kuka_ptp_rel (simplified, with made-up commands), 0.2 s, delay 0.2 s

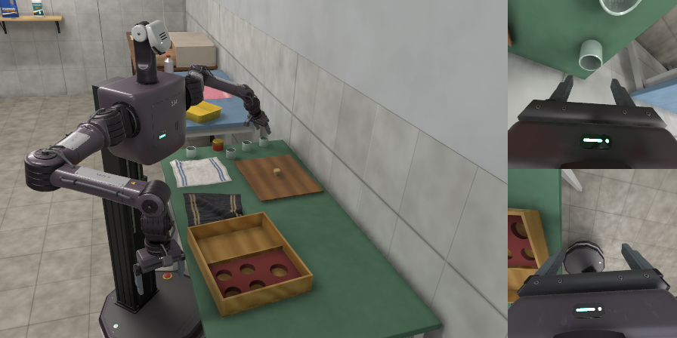R joints 99 79 -108 102 -81 0 -36, 416 -420 160, 0 0 -100, -50 -86 0, 110. L joints 97 123 -120 69 -37 -8 112, 113 849 98, 14 51 -85, -97 26 0, 72. Torso joints 783. Base. Camera 1031 -1114 1027, -39 79 -48, 89 46 5

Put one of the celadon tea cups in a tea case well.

L: PTP_REL {A1 0.09, A2 -0.20, A3 -0.10, A4 -0.20, A5 -0.02, A6 0.04, A7 0.05}
